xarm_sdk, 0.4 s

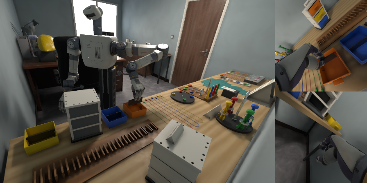R 462 -48 726, 28 14 -95, 84 44 32, 30, tips 15 24 125, 20 69 125, 4 69 125, -12 70 122, -28 72 109. L 383 443 888, 3 3 -100, -71 -70 -5, 0, tips 15 -40 124, 23 -54 125, 7 -54 125, -10 -43 56, -22 -41 51. Base. Camera 1115 583 1314, -88 -16 -44, -22 97 8
right.set_servo_cartesian([461.8, -48.3, 725.6, 161.6, 0.3, 117.2])
right.set_gripper_position(265)
right.move_thumb(15.0, 24.4, 124.5)
right.move_index(20.4, 69.1, 125.4)
right.move_middle(4.0, 69.4, 125.2)
right.move_ring(-12.5, 69.9, 122.0)
right.move_little(-27.7, 72.1, 109.2)
left.set_servo_cartesian([383.0, 442.8, 888.4, -177.4, -0.2, -45.5])
left.set_gripper_position(0)
left.move_thumb(15.2, -40.1, 123.9)
left.move_index(23.3, -54.3, 125.0)
left.move_middle(7.3, -53.8, 124.7)
left.move_ring(-9.9, -43.0, 56.2)
left.move_little(-21.7, -41.4, 50.7)
base.move(0.0, 0.0, 0.0)

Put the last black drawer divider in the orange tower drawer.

right.set_servo_cartesian([461.8, -48.2, 725.6, 161.6, 0.3, 117.2])
right.set_gripper_position(263)
right.move_thumb(15.0, 24.6, 124.5)
right.move_index(20.5, 69.3, 125.0)
right.move_middle(4.0, 69.7, 125.2)
right.move_ring(-12.5, 69.8, 122.0)
right.move_little(-27.7, 71.9, 109.1)
left.set_servo_cartesian([382.5, 440.8, 882.6, -177.6, -0.1, -45.7])
left.move_thumb(16.3, -56.4, 117.8)
left.move_index(21.7, -46.5, 122.1)
left.move_middle(5.9, -45.2, 120.1)
left.move_ring(-10.1, -42.9, 56.0)
left.move_little(-21.2, -41.0, 51.5)
